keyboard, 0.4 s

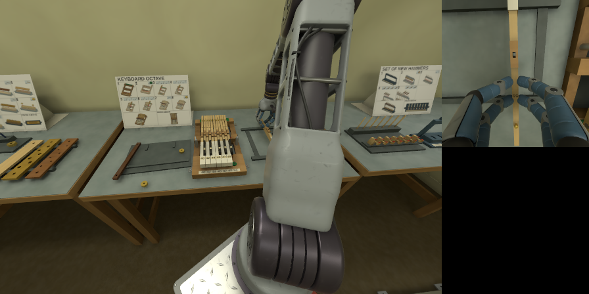R 235 447 675, 0 100 -1, -99 0 -11, 5, tips 18 -10 145, 18 10 145, -18 10 146, -18 -10 145. Base. Head -35 43. Camera 542, 0 68 74, 100 0 0

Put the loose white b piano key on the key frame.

> a94 r21 w3 x5
